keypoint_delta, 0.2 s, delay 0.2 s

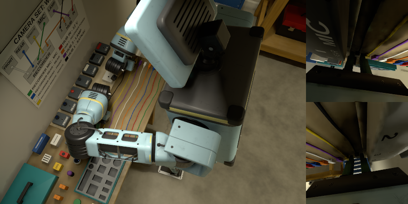R -97 1094 747, 25 71 66, -93 0 36, 19. L -250 1096 339, -22 70 -68, 95 -1 -31, 18. Base. Camera 1113, 2 91 42, 100 -3 0

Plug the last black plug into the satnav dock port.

R500502500483500507518500493 L500500500483501506517501495 B500500500
